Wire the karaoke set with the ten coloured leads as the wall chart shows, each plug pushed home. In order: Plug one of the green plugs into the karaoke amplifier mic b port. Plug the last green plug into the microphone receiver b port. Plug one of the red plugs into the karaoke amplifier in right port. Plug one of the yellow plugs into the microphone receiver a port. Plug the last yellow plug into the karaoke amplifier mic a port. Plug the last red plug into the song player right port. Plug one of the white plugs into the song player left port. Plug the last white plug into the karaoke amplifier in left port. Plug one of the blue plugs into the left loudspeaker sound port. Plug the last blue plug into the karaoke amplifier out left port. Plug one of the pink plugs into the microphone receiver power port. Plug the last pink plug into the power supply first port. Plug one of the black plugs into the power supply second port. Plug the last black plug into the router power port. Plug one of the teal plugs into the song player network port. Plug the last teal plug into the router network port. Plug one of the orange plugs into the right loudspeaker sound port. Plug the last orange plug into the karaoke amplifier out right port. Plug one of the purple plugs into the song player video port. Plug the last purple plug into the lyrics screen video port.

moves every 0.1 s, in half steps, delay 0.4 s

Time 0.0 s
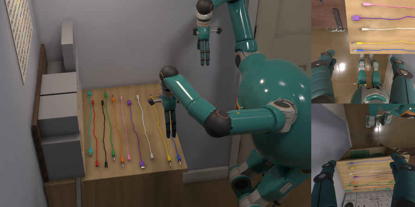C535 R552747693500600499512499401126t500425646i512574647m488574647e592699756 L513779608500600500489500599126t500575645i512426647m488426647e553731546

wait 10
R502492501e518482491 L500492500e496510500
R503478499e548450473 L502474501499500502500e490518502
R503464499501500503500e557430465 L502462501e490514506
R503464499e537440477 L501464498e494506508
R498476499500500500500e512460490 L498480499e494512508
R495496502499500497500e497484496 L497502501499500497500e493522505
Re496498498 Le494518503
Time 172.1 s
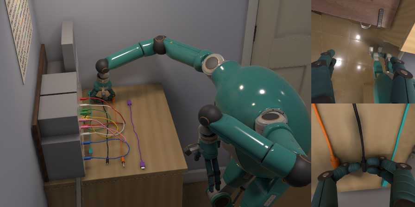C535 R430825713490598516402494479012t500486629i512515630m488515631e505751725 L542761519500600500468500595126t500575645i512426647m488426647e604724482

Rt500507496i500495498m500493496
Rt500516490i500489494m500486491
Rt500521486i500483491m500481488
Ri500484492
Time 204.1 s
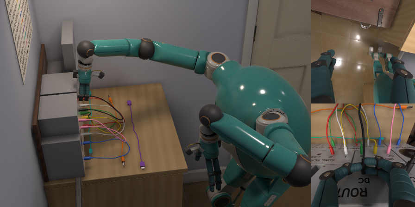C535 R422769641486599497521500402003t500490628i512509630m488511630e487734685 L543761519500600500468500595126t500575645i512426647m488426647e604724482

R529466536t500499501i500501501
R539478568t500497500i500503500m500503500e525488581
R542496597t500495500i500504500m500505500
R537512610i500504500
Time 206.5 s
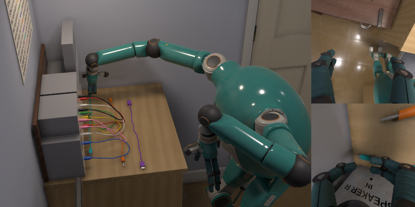C535 R414813725483591537519540410027t500477630i512521631m488522630e497750715 L542761519500600500468500595126t500575645i512426647m488426647e604724482

R487528507497506505500
R486540506499506506500i500495500m500495500
R486542504499504506500t500503500i500496500m500496500
R493536505t500502500m500497500
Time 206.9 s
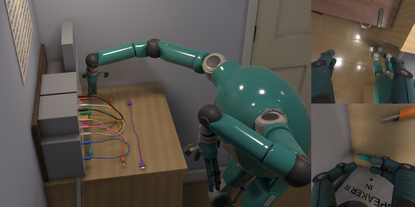C535 R414813725483591538519540410027t500477630i512521631m488521630e497750715 L542761519500600500468500595126t500575645i512426647m488426647e604724482

R497526501t500500499i500498499m500498499
R500514500t500506496i500493497m500494497
R502510501t500511493i500491496m500490495
R509508505
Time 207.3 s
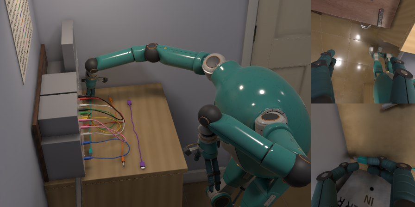C535 R411821727481591537514540409015t500483630i512515631m488516630e496755713 L542761519500600500468500595126t500575645i512426647m488426647e604724482

R519506508t500496504i500506504m500504503
R530504507t500492506i500510506
R540502505i500512507
R545506505i500511504m500505502
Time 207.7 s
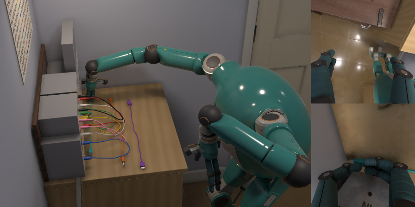C535 R411823726480591536514539409000t500491625i512507627m488508627e495756712 L542761519500600500468500595126t500575645i512426647m488426647e604724482

R544508507t500499500i500510503m500503501
R539508507i500509503m500503501
R531510505
R519510503i500506503
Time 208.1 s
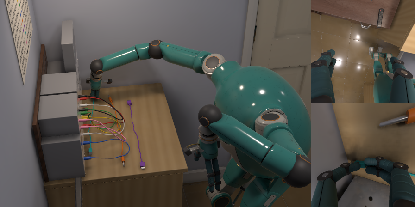C535 R418822728480591537513540409010t500485630i512511630m488513630e500754719 L542761519500600500468500595126t500575645i512426647m488426647e604724482

R511508501i500505503m500501501
R505492498
R504476497500502500500i500504502m500500501
R502470492497516501500i500500501m500499500
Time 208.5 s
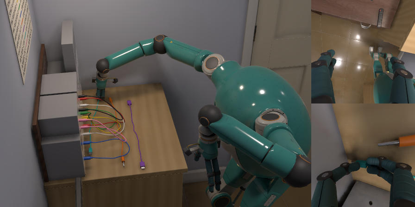C535 R424822729480591536513539409013t500485629i512516631m488515631e505750726 L542761519500600500468500595126t500575645i512426647m488426647e604724482

R503474486493532501500i500496498
R502480483487544502500i500495497m500499499e483496482
R503478486485550503500i500496498m500499499e484492483
R506478489485552503500
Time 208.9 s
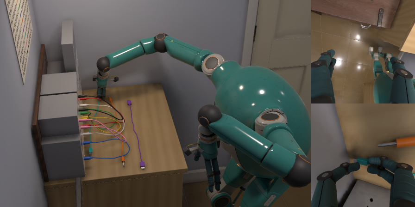C535 R425819728481591536511539409016t500485629i512519633m488516632e506749727 L542761519500600500468500595126t500575645i512426647m488426647e604724482

R506476494484554505500
R505476498485554508500
R504480505486552509500
R503486515487554511500
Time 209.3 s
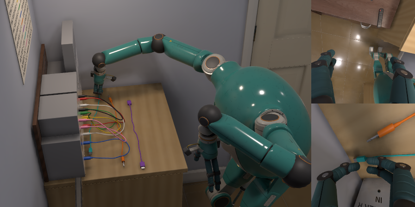C535 R426814725491594532479530407013t500485629i512515631m488514631e503748723 L542761519500600500468500595126t500575645i512426647m488426647e603725482

R500492521487554511500
R498502521489554512500
R494510520491552513500
R493516517493552514500
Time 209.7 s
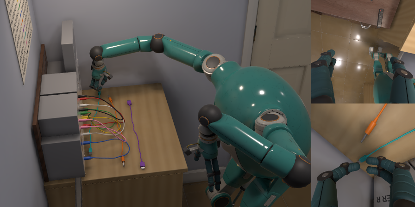C535 R427810725497597524442518420012t500485629i512514631m488514631e502747722 L542761519500600500468500595126t500575645i512426647m488426647e603725482

R492520511494552515500t500495500i500505500m500504500
R491522504495546513500t500493500i500507500m500507500
R493522501496538512500e502502501
R496516500497528510500i500504500
